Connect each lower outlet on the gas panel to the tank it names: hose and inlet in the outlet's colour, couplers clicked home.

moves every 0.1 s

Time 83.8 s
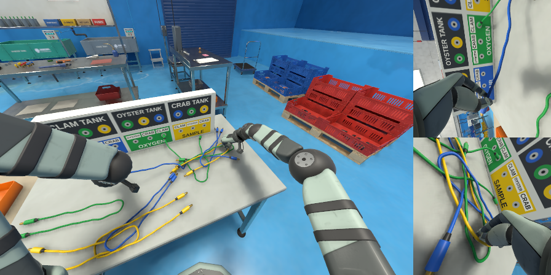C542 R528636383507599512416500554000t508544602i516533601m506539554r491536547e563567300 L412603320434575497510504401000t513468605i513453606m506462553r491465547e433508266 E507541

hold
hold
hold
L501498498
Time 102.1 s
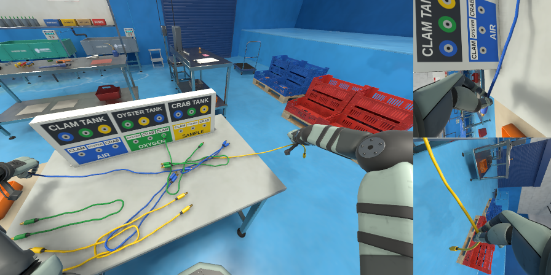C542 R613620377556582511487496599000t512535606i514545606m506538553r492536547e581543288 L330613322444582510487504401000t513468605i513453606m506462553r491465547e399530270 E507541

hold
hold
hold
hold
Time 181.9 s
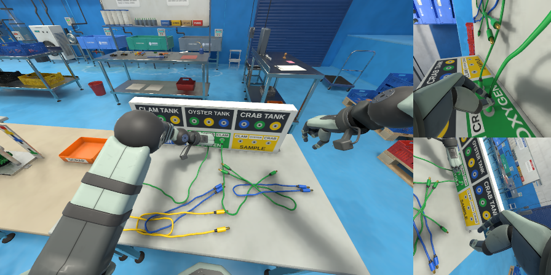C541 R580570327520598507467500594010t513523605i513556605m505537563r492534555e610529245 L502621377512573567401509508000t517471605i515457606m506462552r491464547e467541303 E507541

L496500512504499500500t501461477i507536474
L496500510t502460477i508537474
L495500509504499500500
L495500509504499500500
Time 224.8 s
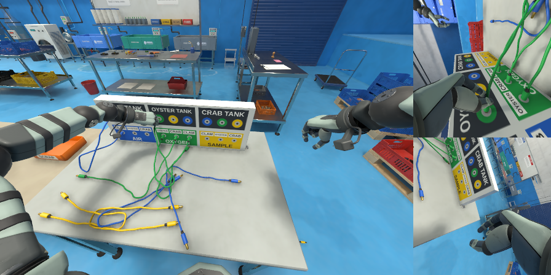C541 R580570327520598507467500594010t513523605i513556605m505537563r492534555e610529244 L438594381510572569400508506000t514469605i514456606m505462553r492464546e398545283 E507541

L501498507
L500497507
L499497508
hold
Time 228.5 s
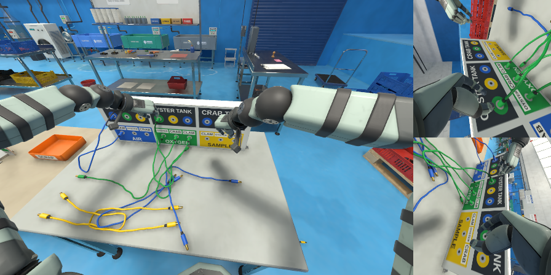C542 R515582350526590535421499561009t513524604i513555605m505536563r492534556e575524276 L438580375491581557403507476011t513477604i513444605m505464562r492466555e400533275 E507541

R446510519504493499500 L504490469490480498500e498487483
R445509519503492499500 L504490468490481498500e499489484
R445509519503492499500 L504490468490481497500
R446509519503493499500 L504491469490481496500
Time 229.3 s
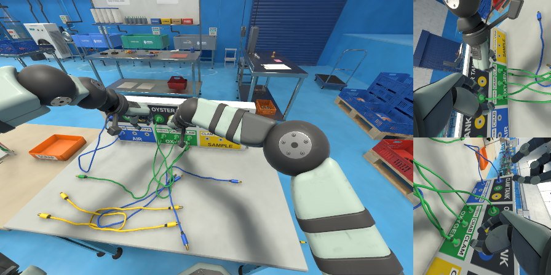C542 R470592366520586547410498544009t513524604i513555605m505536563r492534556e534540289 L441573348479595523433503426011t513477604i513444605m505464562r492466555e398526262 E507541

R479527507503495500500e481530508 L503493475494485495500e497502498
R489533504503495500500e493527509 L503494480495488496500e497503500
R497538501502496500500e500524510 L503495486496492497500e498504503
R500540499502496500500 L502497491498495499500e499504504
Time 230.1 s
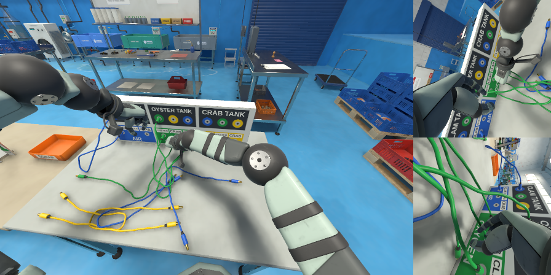C542 R464621369516583553406497533009t513524604i513555605m505536563r492534556e531558295 L442571339482598511449500414011t513477604i513444605m505464562r492466555e397528261 E507541

R501517499
R501510498
R501504499 L501499499
hold
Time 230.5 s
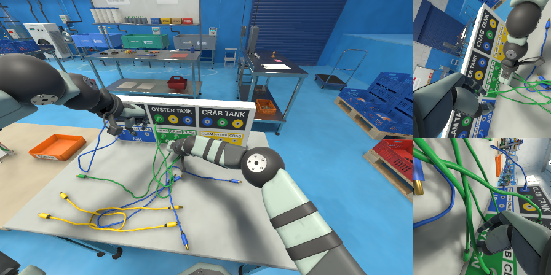C542 R464627369515583554405496532009t513524604i513555605m505536563r492534556e531561295 L442570339482598511449500414011t513477604i513444605m505464562r492466555e397528261 E507541

Ri500499500
hold
hold
hold
R501499498i499500501
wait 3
R502499499
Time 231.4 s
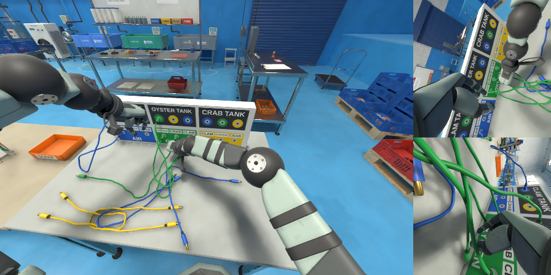C542 R464627369515583554405497532009t513524604i512554606m505536563r492534556e531561295 L442570339482598511449500414011t513477604i513444605m505464562r492466555e397528261 E507541

R502501499i500500499
R503503499
R504506499
R505508499i500501500
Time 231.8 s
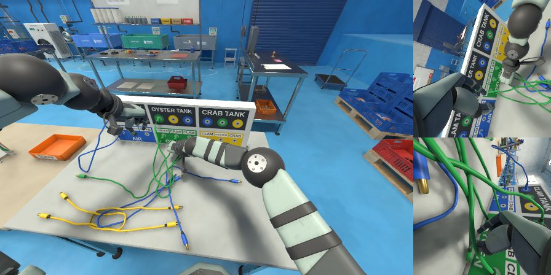C542 R465629369515583554405496532009t513524604i513554605m505537563r492534556e532562296 L442570339482598511449500414011t513477604i513444605m505464562r492466555e397528261 E507541

R505507499
R504504499
R502502499
hold
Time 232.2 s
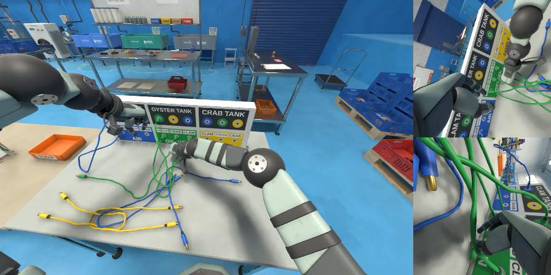C542 R466631369515583554405497532009t512524604i513554605m505537563r492534556e532563296 L442570339482598511449500414011t513477604i513444605m505464562r492466555e397528261 E507541

hold
Rt500501500i500499500
Rt500504500i500496500
hold
Rt500504500i500495500
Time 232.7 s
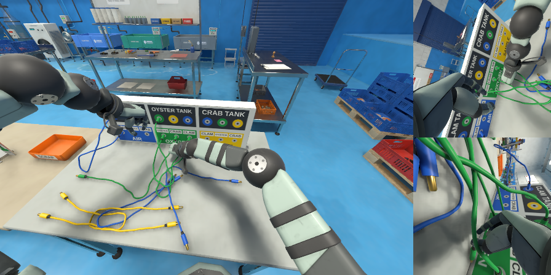C542 R465631369515583554405497532004t512527604i513551605m505537563r492534556e532563296 L442570339482598511449500414011t513477604i513444605m505464562r492466555e397528261 E507541

Rt500504500i500495500
Rt500504500i500495500
Rt500504500i500495500
Rt500504500i501495499
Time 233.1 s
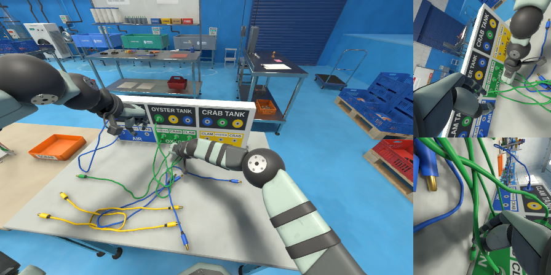C542 R465631369515583554405497532000t512532604i514545606m505537563r492534556e532563296 L442570339482598511449500414011t513477604i513444605m505464562r492466555e397528261 E507541

Rt500504500i501495499
Rt500504500i501495499
Rt500505500
Rt500506499i501495498
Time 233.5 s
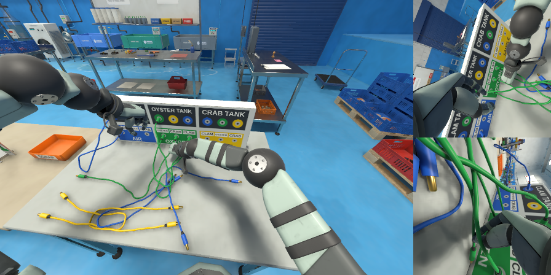C542 R465631369515583554405497532000t512534605i514543606m505537563r492534556e532563296 L442570339482598511449500414011t513477604i513444605m505464562r492466555e397528261 E507541

Rt500508499i500495498
Rt501507498i501494498m500500499r500500499
R501499499t502515494i502486495m500500498r500500498
Rt503522489i504478489m500500497r500500497
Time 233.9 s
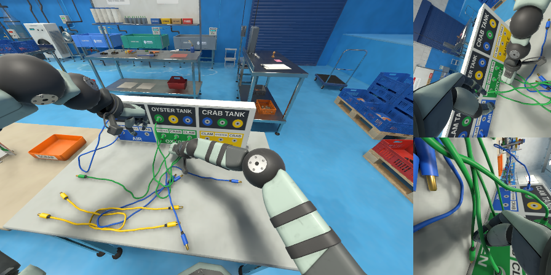C542 R465631369515583554405497532000t511537605i517542605m505537561r492534555e532563296 L442570339482598511449500414011t513477604i513444605m505464562r492466555e397528261 E507541

Rt503524488i503476487m500500497
Rm500500497r500500498
Rt507516492i502485491m500500497r500500498
Rt507514493r500500498
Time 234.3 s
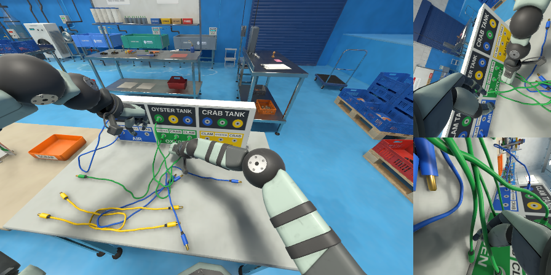C542 R465631369515583554405497532000t508545601i516532601m505537559r492534552e532563296 L442570339482598511449500414011t513477604i513444605m505464562r492466555e397528261 E507541

Ri502489493m500500497r500500498
Rr500500498
Rt507513494i502489494
Rt506504498i500498499m500499500r500500501
Rt505490502i498512503m500499503r500500504
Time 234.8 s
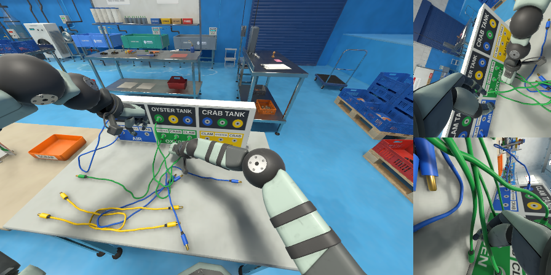C542 R465631369515583554405497532000t508544601i516533602m505538557r492534550e532563296 L442570339482598511449500414011t513477604i513444605m505464562r492466555e397528261 E507541

Rt505481503i497520503r500500505
Rt504481503i496520503m500500504r500500504
Rt505481504m500500503
Rt505486502
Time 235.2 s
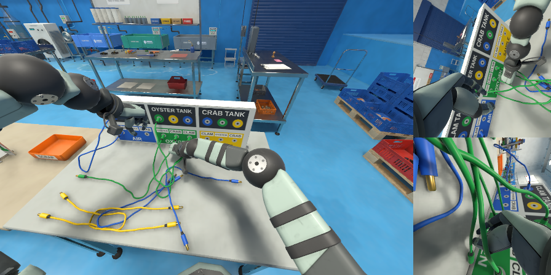C542 R465631369515583554405497532005t512527604i513552605m505537561r492534555e532563296 L442570339482598511449500414011t513477604i513444605m505464562r492466555e397528261 E507541

Rt503491501
hold
hold
Rt501499500
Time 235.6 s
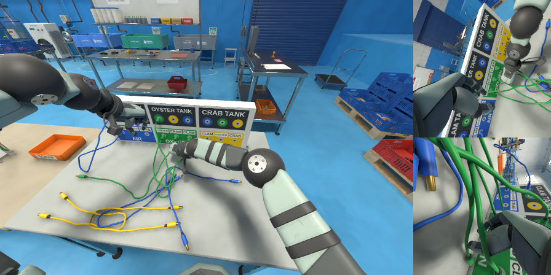C542 R465631369515583554405497532014t514519605i513554605m505537562r492534555e532563296 L442570339482598511449500414011t513477604i513444605m505464562r492466555e397528261 E507541

Rt500501500
Rt500502500
Rt499503500
Rt499503500
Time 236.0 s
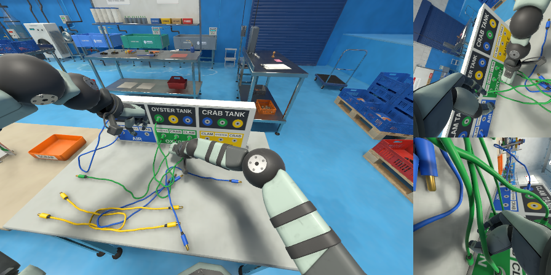C542 R465631369515583554405497532012t514521605i513554605m505537562r492534555e532563296 L442570339482598511449500414011t513477604i513444605m505464562r492466555e397528261 E507541

hold
Rt499502500
Rt499502500
R501497499
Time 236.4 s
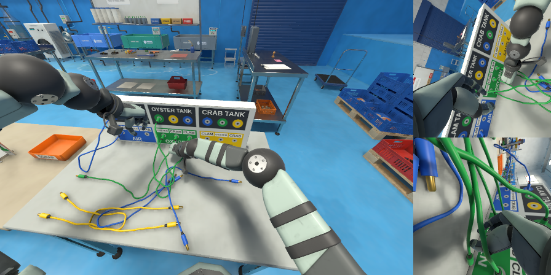C542 R465631369515583554405497532010t513524605i513554605m505537562r492534555e532563296 L442570339482598511449500414011t513477604i513444605m505464562r492466555e397528261 E507541

R502494499
R504492498
R506491498
R510493497
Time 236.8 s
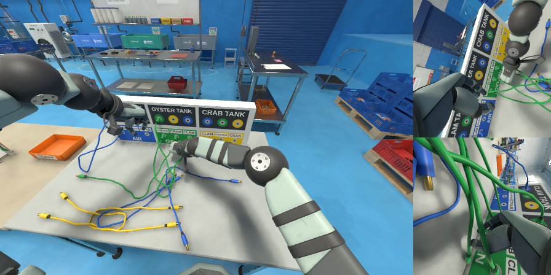C542 R467628369515583554405497532008t513525605i513554605m505537562r492534555e534561296 L442570339482598511449500414011t513477604i513444605m505464562r492466555e397528261 E507541

R513495496
R512497497
R508498497
hold
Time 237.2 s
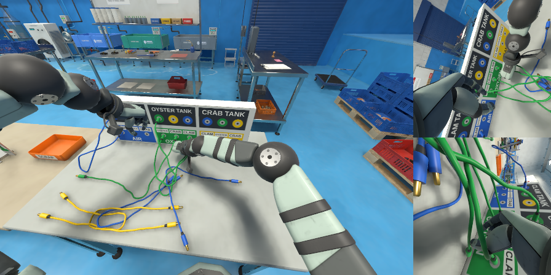C542 R471627368515583554405497532008t513525605i513554605m505537562r492534555e538558297 L442570339482598511449500414011t513477604i513444605m505464562r492466555e396528261 E507541

Rt500498500
hold
hold
R503500498
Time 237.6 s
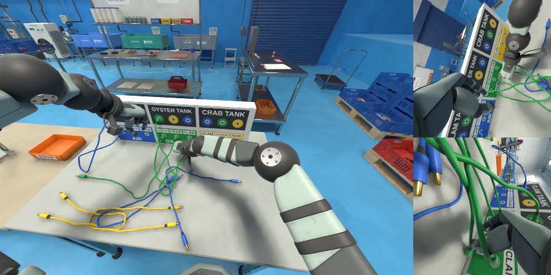C542 R471627368515583554405497532009t512524604i513554605m505537562r492534555e538558297 L442570339482598511449500414011t513477604i513444605m505464562r492466555e397528261 E507541

R504502498
R505503498t500499500
R505505498e503507503
R504504498
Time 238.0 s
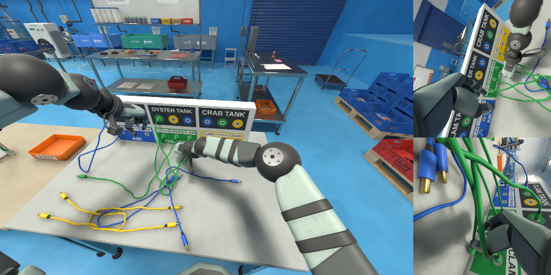C542 R472629368515583554405497532009t512524604i513554605m505537562r492534555e540559297 L442571339482598511449500414011t513477604i513444605m505464562r492466555e397528261 E507541

R503503498
hold
R502500498t500498500
Rt500501500i500499500
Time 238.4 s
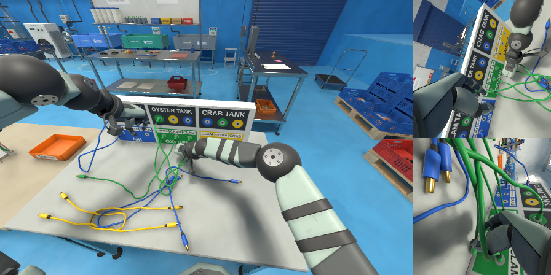C542 R473630368515583554405497532009t512524604i513554605m505537562r492534555e540560298 L442571339482598511449500414011t513477604i513444605m505464562r492466555e397528261 E507541

Rt500505500i500496500
Ri500496500
Rt500505500i500495500
Rt500504500i500495500
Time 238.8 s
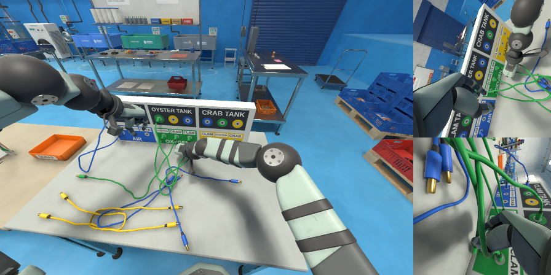C542 R473630368515583554405497532001t513529604i513549605m505537562r492534555e540560298 L442571339482598511449500414011t513477604i513444605m505464562r492466555e396528261 E507541

Rt500504500i501495500
Rt500505500i501495500
Rt500505500i501494500
Rt500507500i501494499
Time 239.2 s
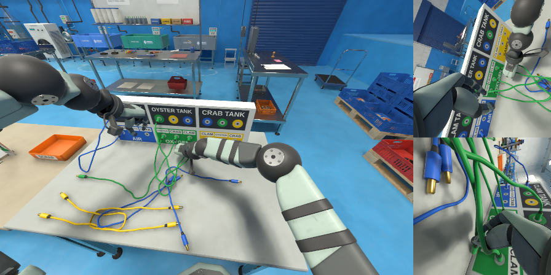C542 R473630368515583554405497532000t513530606i514546606m505537562r492534555e540560298 L442571339482598511449500414011t513477604i513444605m505464562r492466555e396528261 E507541

Rt500509499i501493498
Rt500510498i501492498
Rt501517494i503483494m500500498r500500498
Rt502525489i504474488m500500497
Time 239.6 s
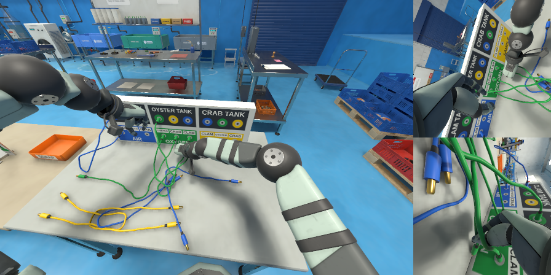C542 R473630368515583554405497532000t513532606i513547606m505537561r492534554e540560298 L442571339482598511449500414011t513477604i513444605m505464562r492466555e397528261 E507541

Rt503527487i506472486r500500497
Rm500500497
Rr500500498
Rm500500497r500500498
Rr500500498
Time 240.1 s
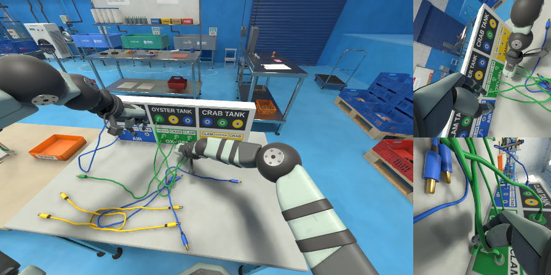C542 R473630368515583554405497532000t513532606i513546606m505537557r492534551e540560298 L442571339482598511449500414011t513477604i513444605m505464562r492466555e397528261 E507541

Rm500500498r500500498
R501499499m500500498r500500498
R499498498500499500500m500500498r500501498
R496498497500497500500m500500498
R492497495500495500500m500501498r500501499
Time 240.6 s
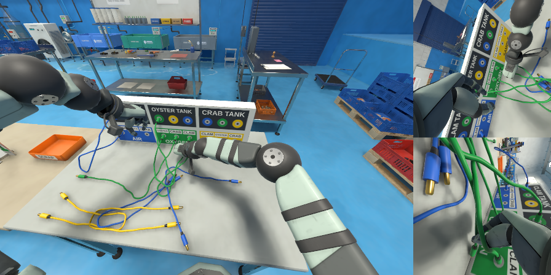C542 R471630367514583554404497529000t513532606i513546606m505537554r492535548e540560297 L442571339482598511449500414011t513477604i513444605m505464562r492466555e396528261 E507541

R488495492500494500500r500501499
R485491491500494501500
R485488490501493501500r500501499
R489482492502494500500
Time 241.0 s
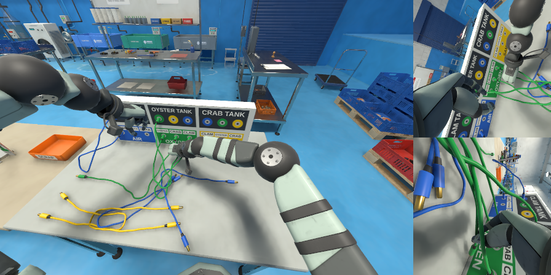C542 R465626364508582556402496520000t513532606i513546606m505538553r492536547e538558297 L442571339482598511449500414011t513477604i513444605m505464562r492466555e397528261 E507541

R494477494502496499500
R498471495502497499500
R500468495503498500500
R502468496503498500500e506485496
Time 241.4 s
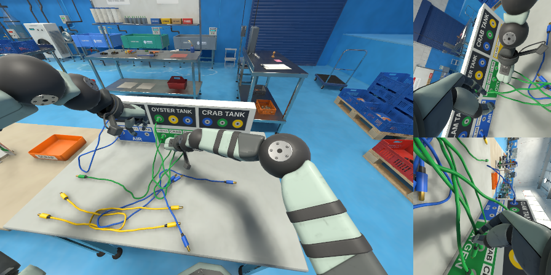C542 R464613363507580559401496516000t513532606i513546606m505538553r492536547e539550295 L442571339482598511449500414011t513477604i513444605m505464562r492466555e397528261 E507541

R502473496502499500500
R502480498502499500500
R501486498
R501493499
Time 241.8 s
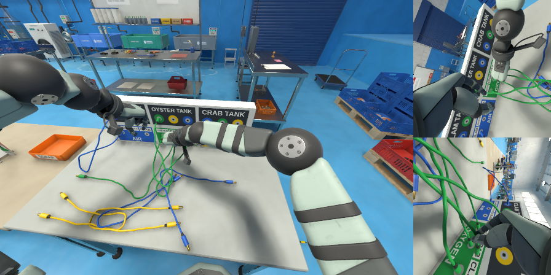C542 R464606362506579561401496514000t513532606i513546606m505538553r492536547e541546293 L442570339482598511449500414011t513477604i513444605m505464562r492466555e397528261 E507541

R501497499
hold
hold
R502499499500501500500
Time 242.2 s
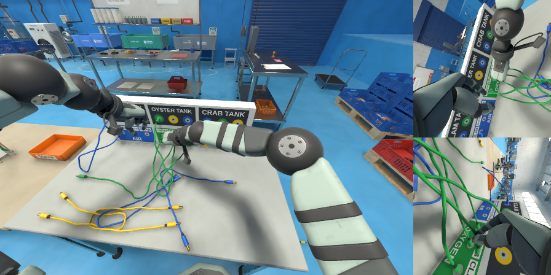C542 R464606362506579561401496515000t513532606i513546606m505538553r492536547e541545293 L442571339482598511449500414011t513477604i513444605m505464562r492466555e397528261 E507541

R506499498500503500500
R511499496500506500500
R520499494500512500500
R528499492499517500500
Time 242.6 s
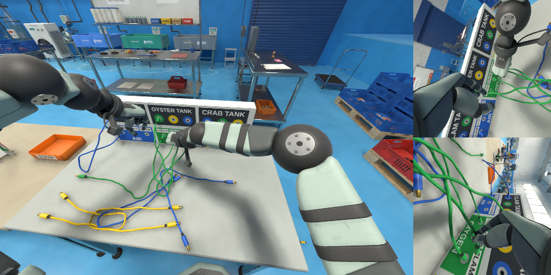C542 R470606361514579560404496527000t513532606i513546606m505538553r492536547e543543292 L442571339482598511449500414011t513477604i513444605m505464562r492466555e397528261 E507541

R535499491499522500500
R540499490499525500500e508491497
R544499490499527501500
R544500491499527501500
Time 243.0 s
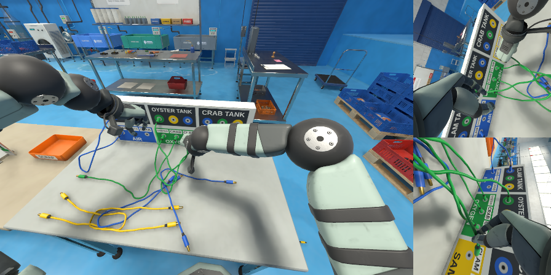C542 R488606357533580550420496560000t513532606i513546606m505538553r492536547e547539291 L442571339482598511449500414011t513477604i513444605m505464562r492466555e396528261 E507541

R544503492498525500500
R540505492498521500500
R525504494499512501500
R510501497500505500500
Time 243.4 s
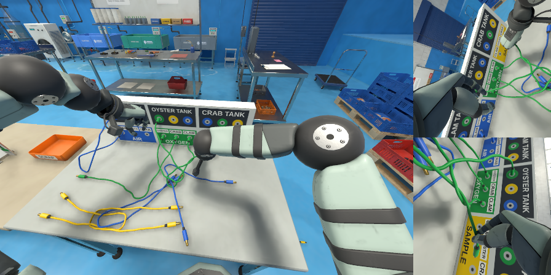C542 R501608354543582539437496577000t513532606i513546606m505538553r492536547e549537290 L442571339482598511449500414011t513477604i513444605m505464562r492466555e396528261 E507541

hold
hold
hold
R519507497499506501500
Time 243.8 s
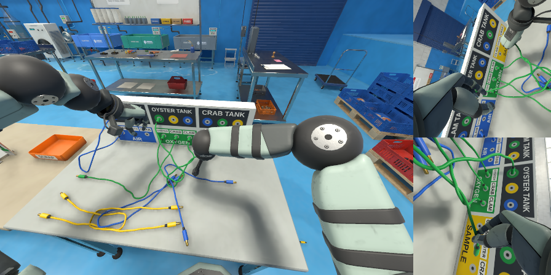C542 R502608354544581538438497578000t513532606i513546606m505538553r492536547e548537290 L442571339482598511449500414011t513477604i513444605m505464562r492466555e396528261 E507541

R537515495499511503500e519508505
R544520494499513503500e524510506
R544521494498513503500 L502499499500500500500
R543520494498512503500
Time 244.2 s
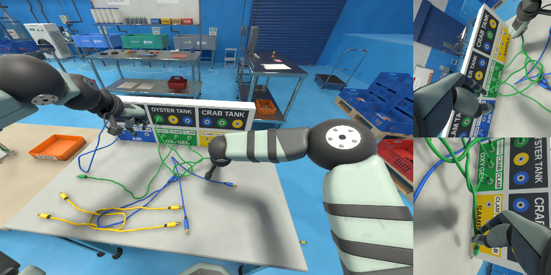C542 R520617352546584528454496589000t513532606i513546606m505538553r492536547e557540292 L442571339482598511449500414011t513477604i513444605m505464562r492466555e396528261 E507541

R542521494498512503500
R539521495499511502500
R534521495499509502500
R525521496499506501500
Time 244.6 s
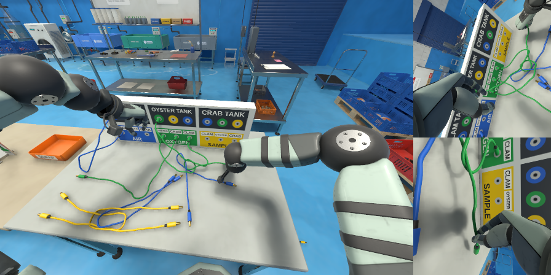C542 R535626350547586519468497595000t513532606i513546606m505538553r492536547e565543293 L442571339482598511449500414011t513477604i513444605m505464562r492466555e396528261 E507541

R518521497500504501500e510516505
R510519499
R506517499
R503512499500500500500
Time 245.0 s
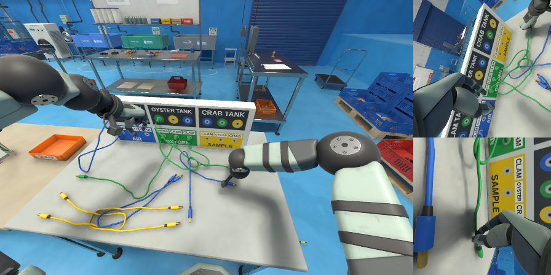C542 R539634350547586518470496595000t513532606i513546606m505538553r492536547e568549295 L442571339482598511449500414011t513477604i513444605m505464562r492466555e396528261 E507541

R502507499
hold
hold
R501500499
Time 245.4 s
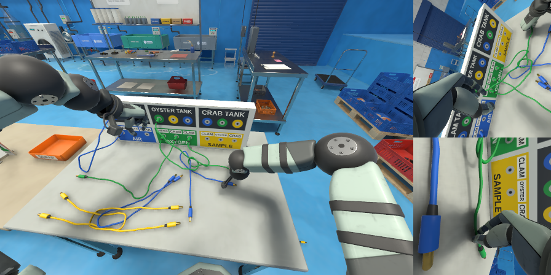C542 R539635350547586518470497595000t513532606i513546606m505538553r492536547e568550295 L442571339482598511449500414011t513477604i513444605m505464562r492466555e396528261 E507541

hold
hold
L502501498500502500500
L504503497500504501500e497507505
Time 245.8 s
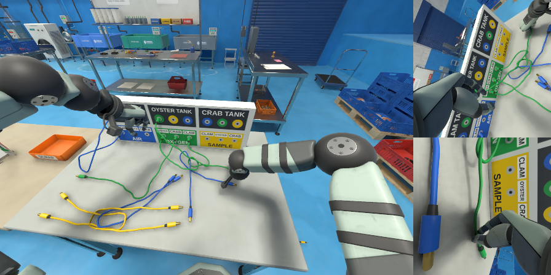C542 R539636350547586518470497595000t513533606i513546606m505538553r492536547e568550295 L442571339482598511447500415011t513477604i513444605m505464562r492466555e396528261 E507541

L506507495501508501500e493512507
L509512494502512502500e490517508
L511517492503517503500e488520507
L513520490504520503500e488520504
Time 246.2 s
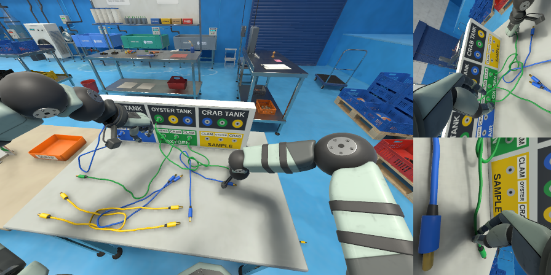C542 R539636350547586518470497595000t513533606i513546606m505538553r492536547e568550295 L446577337482597518432501427011t513477604i513444605m505464562r492466555e392535264 E507541

L514521489505522503500e488519501
L514523488505523503500
L514523489505523503500
L514524490505523502500
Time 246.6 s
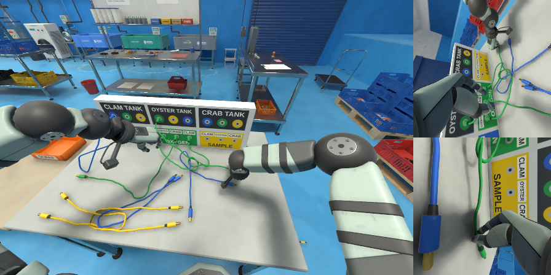C542 R539636350547586518470497595000t513533606i513546606m505538553r492536547e568550295 L452587333486594531411502454011t513477604i513444605m505464562r492466555e387543264 E507541

L513525490505524501500
L510525491505524501500
L508527492506525500500
L506529494506526499500
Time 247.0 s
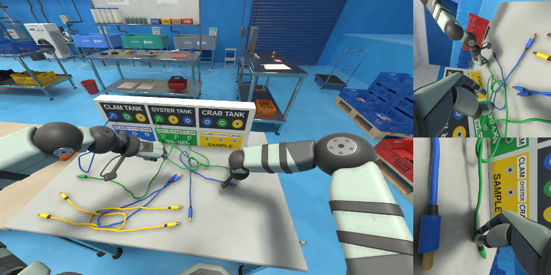C542 R539636350547586518470497595000t513533606i513546606m505538553r492536547e568550295 L456599330498591541401503489011t513477604i513444605m505464562r492466555e383552263 E507541

L503531497506527498500
L500532498506527498500
L499533498507527498500
L499533499507527498500
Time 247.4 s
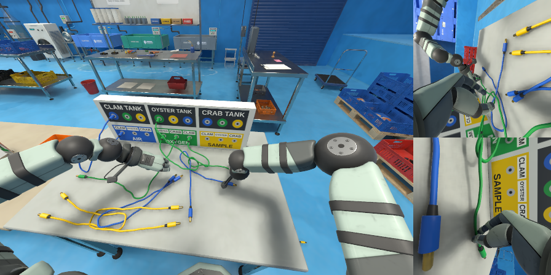C542 R539636350547586518470497595000t513533606i513546606m505538553r492536547e568550295 L457613330518587546404505528011t513477604i513444605m505464562r492466555e382559264 E507541

L499531500506524498500
L499529500505521499500
L500524499504516499500
L500519499503511499500
